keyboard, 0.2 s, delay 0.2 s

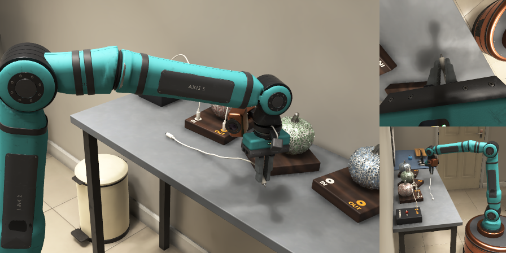R 213 697 1019, 2 100 -7, -94 -1 -34, 11. Camera 1624, 2 48 88, 100 -3 0

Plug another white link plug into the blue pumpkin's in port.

> d43 r5 s1 i13 e6 j2 x11
